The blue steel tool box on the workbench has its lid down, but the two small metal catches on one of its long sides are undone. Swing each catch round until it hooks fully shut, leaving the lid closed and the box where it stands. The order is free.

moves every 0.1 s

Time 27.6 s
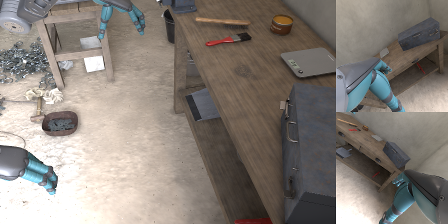C546 R426635333500600500597500522096t515488623i521606624m504606625r487607622e340530294 L463625451499600501402499478096t515512623i521394624m504394625r487393622e376627484

hold
B503500499
B510500497
B519500493
B529500490
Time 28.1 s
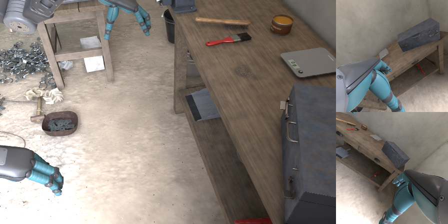C546 R430635332500600500598500521096t515488623i521606624m504606625r487607622e342530295 L469625450499600501402499480096t515512623i521394624m504394625r487393622e380627484

B539501487
B547501484
B553501481
B558503480
B563504479
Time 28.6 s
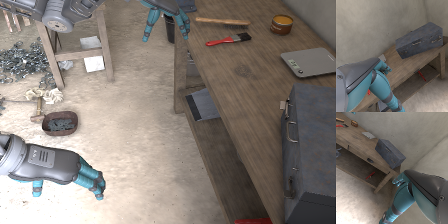C546 R452635331500600500599500514096t515488623i521606624m504606625r487607622e361530299 L499625446499600501401499486096t515512623i521394624m504394625r487393622e411627486

B566505477
B567506476
B567507477
B565509478
B562510478
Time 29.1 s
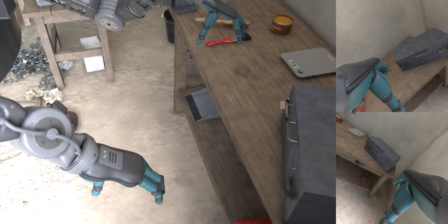C546 R480634330501600500600499506096t515488623i521606624m504606625r487607622e386530306 L537625440499600501400500495096t515512623i521394624m504394625r487393622e452627488

B558509479
B552509481
B545509484
B537508487
B529507490
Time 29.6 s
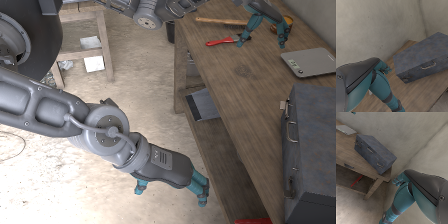C546 R499634330501600500600499499096t515488623i521606624m504606625r487607622e405530311 L563625436500600501400500501096t515512623i521394624m504394625r487393622e483627488

B520505493
B511502496
hold
hold
hold
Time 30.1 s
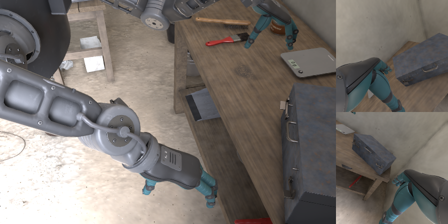C546 R502635329500600500600500498096t515488623i521606624m504606625r487607622e409530313 L567625435499600501400499502096t515512623i521394624m504394625r487393622e490627488

hold
hold
R505507504502503498500t500511501i500489501m500488500r500488500e498520480 L498507501497498498500t500489501i500511501m500512500r500512500e497506509
R512515508505507496500 L496516502494496496500e494512518
R517521512507510493500t500512501i500487501m500488500r500489500 L494524503492494495500t500487501i500513501m500512500r500512500e490516526
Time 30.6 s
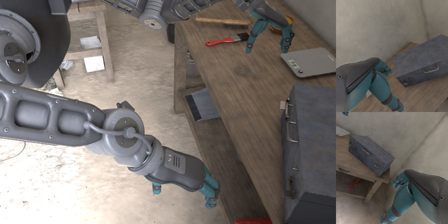C546 R505638331503600504600497493086t515496624i521596626m504597625r488597622e409539305 L566628435502600497400502499085t515504624i521404626m504403625r488402622e489630492

R521524513508512492500t500504501i500499500m500499500r500495500 L494527502490493494500t500496501i500501500m500501500e488516530
R522526515508513491500t500517501i500491501m500495500r500495500 L494529502489493494500t500483501i500509501m500505500r500505500e485518528
R522527516508513491500t500504500i500499500m500499500 L495530502489492494500t500494500i500502500m500502500e481522520
R522526517509513491500t501518499i500490500m500494499 L495531501490492494500t501480499i500511500m500507500
R522526516509513491500t500495499i500501499m500497500 L496531501490493493500t500505499i500499499m500502500
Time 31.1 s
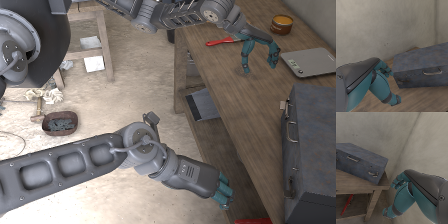C546 R518651339522596517593484468066t515509625i521589626m504592625r488590622e416575288 L564644436515597479402512484063t515489625i521412626m504409625r488410622e480641505

R521527516508512491500t500508499i500496500m500495500 L498531502489493493500
R521528517508512491500t499491500i500503500m500500501 L499531502489492494500
R522527516508513491500i500502500m500501500 L500531501489492494500
R522527516508513491500t500492500 L501531500490492493500t500502500
R521527516508513491500 L502531500490492493500
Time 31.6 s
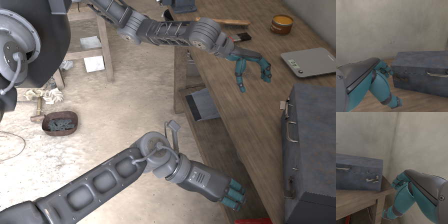C546 R532666349545586524577476442069t515505625i521589626m504590625r488590622e425609289 L564662435533587462408519465070t515495625i521411625m504410625r488410622e466653507

R522527516508513491500 L503531499489493493500e479515499
R523526515508513491500 L505531499489493493500e481514496
R524526516509513490500 L506530499490492493500e482513491
R524525515509513490500 L508529498490492493500e487510490
R525524514508512491500 L510529498490492494500e494504493
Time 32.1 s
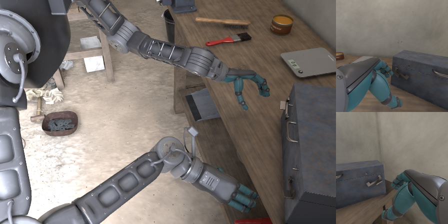C546 R545678356563574524558476422070t515504625i521589626m504590625r488590622e432638304 L567677434547574453416522450070t515496625i521411625m504410625r488410622e456660504

R525522514508511492500 L512526497490493494500e497503490
R523520512507511492500 L513522497491493494500e496504484
R518516508506509494500 L510518497492494495500
R513511506504506496500 L507512498494496497500
R507505503502504497500 L504506499
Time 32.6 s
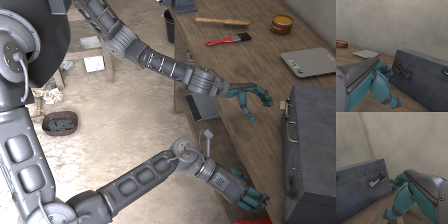C546 R556688361576562520541480411070t515504625i521589626m504590625r488590622e437652320 L573687433559562448424520438070t515496625i521411625m504410625r488410622e454662497

R503502501 L502502500500499499500
hold
hold
hold
hold
R507499499 L506503500
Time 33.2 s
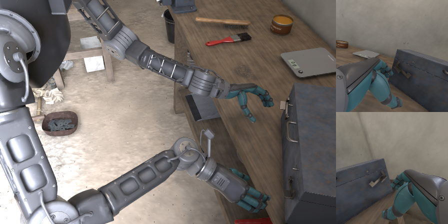C546 R557688361577561519539480410070t515504625i521589626m504590625r488590622e438653321 L574688433560561449425520437070t515496625i521411625m504410625r488410622e454662496

R515497498 L513506499
R520496498 L517504499
R520497498 L517501498
R517495499e513497504 L512496497
R514492500 L508491496
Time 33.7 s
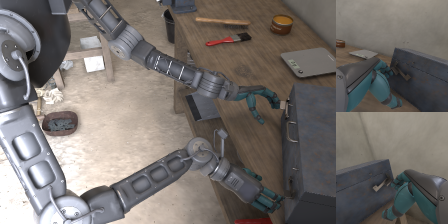C546 R566687360577561519539480410070t515504625i521589626m504590625r488590622e444652324 L581689432560561449425520437070t515496625i521411625m504410625r488410622e460659492

R508487500 L504485496
R505481501 L502482496
R502479502 L500481496
R502480505 L499482493e504497502
R503482510 L498484491i501500500
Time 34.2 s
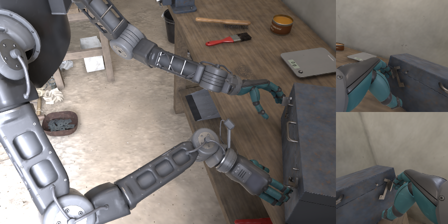C546 R569678361577561519539480410070t515504625i521589626m504590625r488590622e446651324 L582681430560561449425520437070t515496625i521411625m504410625r488410622e462658492

R503484512 L498485489
R503487512 L497489488
R503492511i501500499e508499504 L497492488
R503496511 L498496491
R502498508 L499499493
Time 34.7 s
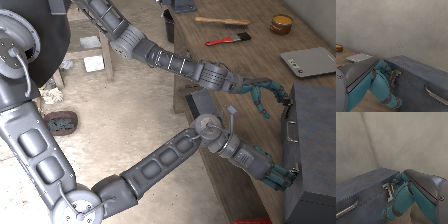C546 R570671367577561519539480410071t515504625i521590625m504590625r488590622e450651327 L581675424560561449425520437071t515496625i521410625m504410625r488410622e463658489

R501500505 L499500495i501502501
Ri501496501
Li501505501
Ri501494501 Li501507501
R500500501t500493500i502500502m500506500r500506500 L500500498t500507500i502499501m500493500r500493500
R495500499t500483498i502508501m500517500r500516500 L496499503t500516499i502490500m500483500r500483500
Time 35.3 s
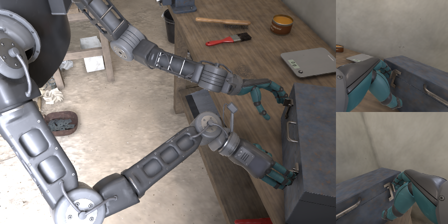C546 R570671368577561519538480410074t515503625i520594625m504591625r487591622e451651328 L580675423561561449426520436074t515497625i520407626m504409625r488409622e462658488

R488499496i502509500 L491499508t500515498i502488499e497502518
R477498495i501509499r500510500 L482499514i501490497e495503529
R469497498i499506499 L474497516i499496499e486506530
R462495501r500501500 L465496515t500501500e473512522
R458493503 L460494514e467514519
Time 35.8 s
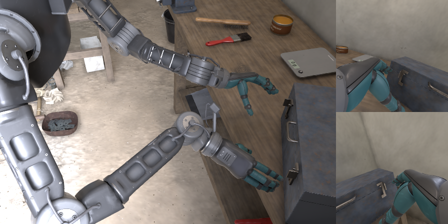C546 R557669368577561520539480410096t515487623i522605624m504606625r487607622e442651321 L569673430560561449425521437096t515512623i522395624m504394625r487393622e456661500

R458491505 L460492514e470512520
R462491507 L463491513e474508520
R470492505 L471492510e480504516
R479494503 L480494506
R489497502 L490497503
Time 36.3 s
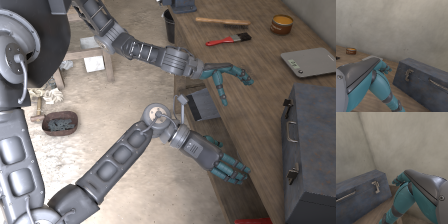C546 R538665370577561519539480410096t515487623i521604625m504606625r487607622e432649315 L551669436560561449425520437096t515512623i521394624m504394625r487393622e443665509

hold
hold
hold
hold
hold
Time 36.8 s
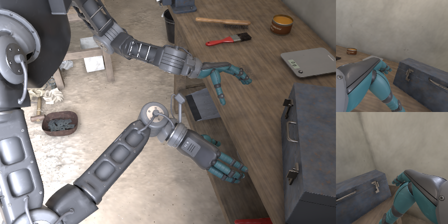C546 R537665371577561519539480410096t515487623i521604625m504606625r487607622e432649315 L550669436560561449425520437096t515512623i521394624m504394625r487393622e442665510

hold
hold
hold
hold
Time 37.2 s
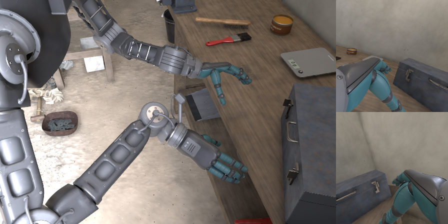C546 R537665371577561519539480410096t515487623i521604625m504606625r487607622e432649315 L550669436560561449425520437096t515512623i521394624m504394625r487393622e442665510

hold
hold
hold
hold
hold
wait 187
done
